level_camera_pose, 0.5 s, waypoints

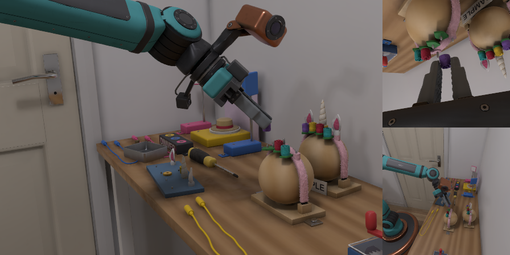R 119 187 834, 69 71 -13, 19 0 98, 14. Base. Camera 352, -1 23 97, 100 6 0
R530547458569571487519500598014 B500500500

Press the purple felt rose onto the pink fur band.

R531549458569571486520500598000
